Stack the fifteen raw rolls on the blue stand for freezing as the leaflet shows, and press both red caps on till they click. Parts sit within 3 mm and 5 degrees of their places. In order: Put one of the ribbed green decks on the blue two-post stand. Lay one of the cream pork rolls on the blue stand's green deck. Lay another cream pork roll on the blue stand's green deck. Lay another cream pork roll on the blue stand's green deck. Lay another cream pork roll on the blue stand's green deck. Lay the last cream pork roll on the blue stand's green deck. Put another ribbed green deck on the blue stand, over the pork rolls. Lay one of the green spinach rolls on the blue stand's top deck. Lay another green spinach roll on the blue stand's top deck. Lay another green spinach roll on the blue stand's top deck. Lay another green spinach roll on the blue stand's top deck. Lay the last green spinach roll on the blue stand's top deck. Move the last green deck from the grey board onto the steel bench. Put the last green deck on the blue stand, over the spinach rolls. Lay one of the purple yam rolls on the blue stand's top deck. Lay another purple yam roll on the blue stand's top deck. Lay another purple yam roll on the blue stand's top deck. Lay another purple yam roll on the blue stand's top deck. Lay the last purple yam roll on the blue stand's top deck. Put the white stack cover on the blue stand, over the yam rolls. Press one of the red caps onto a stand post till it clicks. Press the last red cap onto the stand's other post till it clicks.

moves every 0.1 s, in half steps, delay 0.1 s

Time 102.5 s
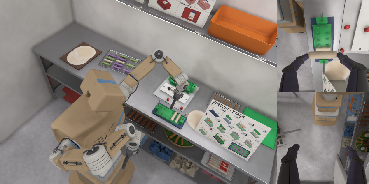C551 R515795366500600500553500585126t500426646i500574647e477709327 L596812477500600499552501585076t500547646i500454647e551720503

hold
hold
L495514501
L495536501
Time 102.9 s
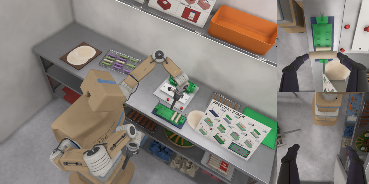C551 R515795366500600500553500585126t500426646i500574647e477709327 L596812476500600500552500585076t500547646i500454647e551720503

L495564501
L495582501
L495582501
L492572502
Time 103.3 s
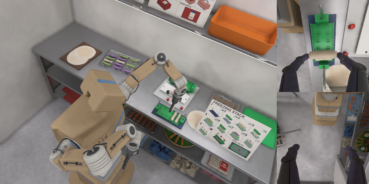C551 R516795366500600500553500585126t500426646i500574647e477709327 L595825477499600500552500585076t500547646i500454647e555726504

L492554502
L495534501
L497518501
L498508499
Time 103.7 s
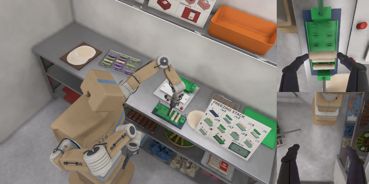C551 R515795366500600500553500585126t500426646i500574647e477709327 L595838477499600500552500585076t500547646i500454647e559733503

L497504498
hold
L497498501
hold
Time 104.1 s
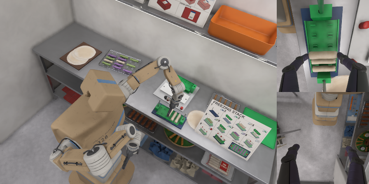C551 R515795366500600500553500585126t500426646i500574647e477709327 L595840477500600500552500585076t500547646i500454647e560734503

hold
hold
L497512498501500498500
L497526498
